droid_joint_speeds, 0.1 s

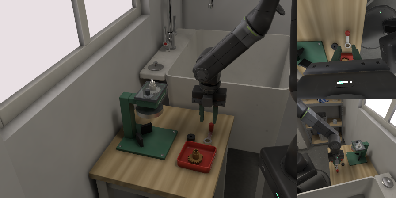R joints 28 25 113 0 42 82, 328 -219 89, 0 0 -100, -93 36 0, 32. Torso joints 344. Camera 544 700 761, -1 -85 -53, -100 5 -7

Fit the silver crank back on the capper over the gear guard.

[0.01, 0.20, 0.12, -0.06, -0.32, 0.17, 0.70, 0.000]
